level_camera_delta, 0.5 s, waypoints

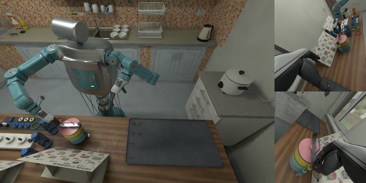R -563 771 407, 3 100 3, 88 -1 -48, 19, tips 15 28 124, 21 62 126, 4 63 125. L -118 589 484, 0 100 0, 64 0 77, 96, tips 15 12 123, 21 -106 124, 4 -106 125. Base. Camera 991, 0 74 67, 100 0 0

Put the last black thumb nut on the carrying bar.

R500510500500501500485t502517495i499488496m500496498 L500500500 B500500500
